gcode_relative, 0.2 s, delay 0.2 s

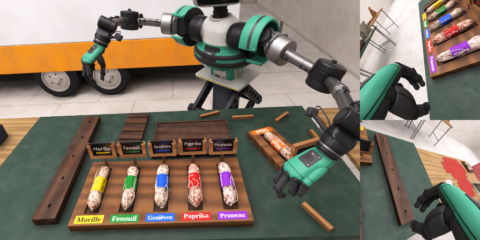R 581 -228 1049, 0 -1 -100, 100 -2 0, 24, tips 15 27 124, 23 67 126, 6 66 125, -10 40 66, -22 39 60. L 510 588 951, 1 -1 -100, -88 47 -1, 33, tips 15 -23 124, 23 -71 126, 7 -71 125, -10 -40 66, -21 -39 60. Base. Camera 996 704 1485, -56 -60 -57, -70 71 -5

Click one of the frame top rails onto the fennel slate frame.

T1 G91 G1 X0.0 Y0.0 Z0.0 A0.0 B0.0 C0.0 S24.0
T2 G91 G1 X-21.1 Y30.1 Z-24.2 A0.0 B0.0 C2.8 S33.4
